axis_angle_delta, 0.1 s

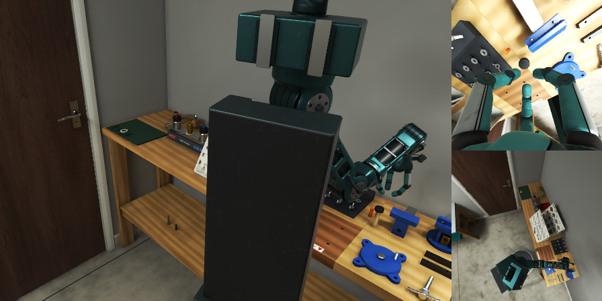R 517 -268 167, -1 0 -100, -99 -10 1, 26, tips 0 -21 153, 18 11 153, -19 11 153. Base. Camera -628 -136 791, 82 35 -45, 42 -91 5

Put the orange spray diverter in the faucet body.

position: 4.1 1.6 -2.6; rotation: 0.02 -0.10 0.99 5.4; gripper: 2.7; index: 0.0 0.0 0.0; middle: 0.0 0.0 0.0
base: 0.0 0.0 0.0
